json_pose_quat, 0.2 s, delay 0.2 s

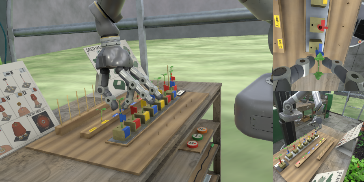R 526 121 136, -11 6 -99, -97 -21 9, 14, tips 0 -20 176, 30 124 157, 0 18 178, -30 125 157. Camera -17 679 381, 62 -74 -26, -78 -62 -8
{"arm": {"position": [0.526, 0.121, 0.136], "rotation": [0.011, 0.774, -0.630, -0.060], "gripper": 0.014, "thumb": [0.000, -0.020, 0.176], "index": [0.030, 0.124, 0.157], "middle": [0.000, 0.018, 0.178], "ring": [-0.030, 0.125, 0.157]}}

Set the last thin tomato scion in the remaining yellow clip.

{"arm": {"position": [0.526, 0.121, 0.159], "thumb": [0.000, -0.019, 0.176], "index": [0.030, 0.125, 0.157]}}
